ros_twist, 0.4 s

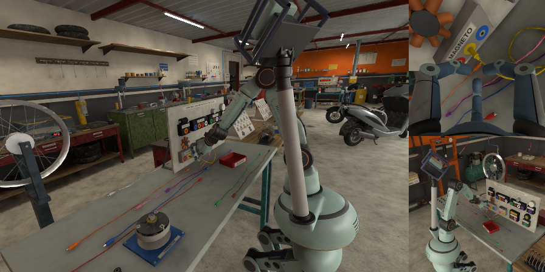R 506 111 902, 73 0 -69, -66 -27 -70, 22, tips 0 -19 133, 17 10 132, -17 10 132. Base. Camera -240 876 1333, 63 -72 -28, -76 -65 -5

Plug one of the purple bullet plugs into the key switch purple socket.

twist: {linear: {x: -0.091, y: 0.103, z: 0.057}, angular: {x: 0.02, y: 0.15, z: 0.65}}
gripper: {position: 0.023}
thumb: {thumb_x: 0.000, thumb_y: 0.000, thumb_z: 0.000}
index: {index_x: 0.000, index_y: 0.000, index_z: 0.000}
middle: {middle_x: 0.000, middle_y: 0.000, middle_z: 0.000}
cmd_vel: {linear: {x: 0.000, y: 0.000}, angular: {z: 0.000}}
